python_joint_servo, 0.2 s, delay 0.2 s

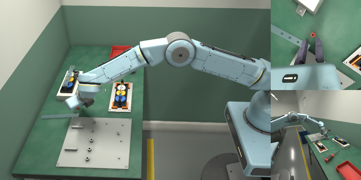R joints 2 65 12 55 -60 55 -121, 812 -39 34, 36 -35 -87, -70 -71 0, 23. Torso joints 439. Base. Camera 555 698 741, 3 -76 -65, -100 -4 0
arm.servo_j([0.042, 1.134, 0.203, 0.957, -1.040, 0.957, -2.119])
arm.gripper.move(0.023)
torso.move(0.439)
base.move(0.000, 0.000, 0.000)

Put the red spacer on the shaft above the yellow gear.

arm.servo_j([0.052, 1.209, 0.207, 0.853, -1.033, 0.972, -2.168])
